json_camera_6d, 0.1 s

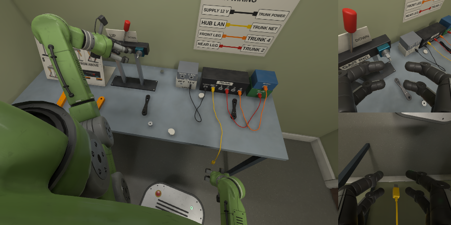R 244 335 788, 6 20 98, -98 -15 10, 40, tips 18 -28 146, 18 28 147, -18 28 147, -18 -28 146. L -185 -255 615, 53 -13 84, 73 58 -37, 32, tips 18 24 130, 18 -24 131, -18 -24 131, -18 23 131. Base. Camera 1486, 0 -54 -84
{"right": {"position": [0.244, 0.335, 0.788], "rotation": [-0.170, 0.967, -0.188, -0.983, -0.154, 0.096], "gripper": 0.040, "thumb": [0.018, -0.028, 0.146], "index": [0.018, 0.028, 0.147], "middle": [-0.018, 0.028, 0.147], "ring": [-0.018, -0.028, 0.146]}, "left": {"position": [-0.185, -0.255, 0.615], "rotation": [0.437, -0.808, -0.394, 0.729, 0.575, -0.371], "gripper": 0.032, "thumb": [0.018, 0.024, 0.130], "index": [0.018, -0.024, 0.131], "middle": [-0.018, -0.024, 0.131], "ring": [-0.018, 0.023, 0.131]}, "base": [0.000, 0.000, 0.000]}

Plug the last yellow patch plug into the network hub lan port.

{"right": {"position": [0.242, 0.331, 0.794], "rotation": [-0.220, 0.958, -0.186, -0.972, -0.198, 0.131], "gripper": 0.032, "thumb": [0.018, -0.024, 0.146], "index": [0.018, 0.023, 0.147], "middle": [-0.018, 0.023, 0.147], "ring": [-0.018, -0.023, 0.146]}, "left": {"position": [-0.186, -0.255, 0.615], "rotation": [0.436, -0.809, -0.394, 0.729, 0.575, -0.371], "gripper": 0.032, "thumb": [0.018, 0.024, 0.130], "index": [0.018, -0.024, 0.131], "middle": [-0.018, -0.024, 0.130], "ring": [-0.018, 0.023, 0.131]}, "base": [0.000, 0.000, 0.000]}
